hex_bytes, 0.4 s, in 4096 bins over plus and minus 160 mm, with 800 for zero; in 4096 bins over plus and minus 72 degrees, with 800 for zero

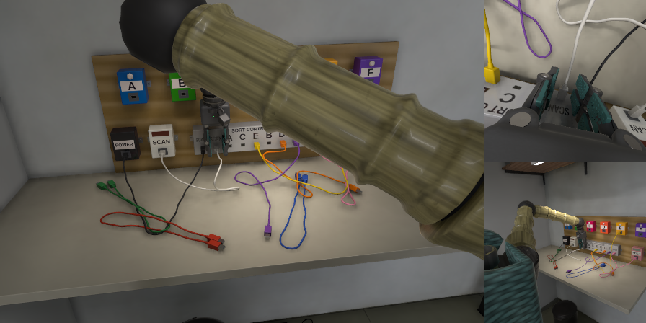R -87 425 963, -2 99 13, -99 0 -13, 34. Base. Camera 527, -1 44 90, 100 3 0

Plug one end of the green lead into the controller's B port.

84C7FB69D800800800B29800800800
